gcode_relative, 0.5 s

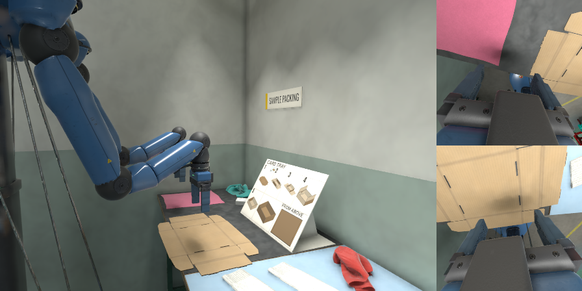R 489 -56 161, 0 0 -100, 0 -100 0, 94. L 525 367 169, 0 0 -100, 0 -100 0, 94. Base. Camera 190 -923 462, 39 92 -10, 92 -39 -1

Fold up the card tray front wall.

M100 (base) 47.5 20.1 -0.9
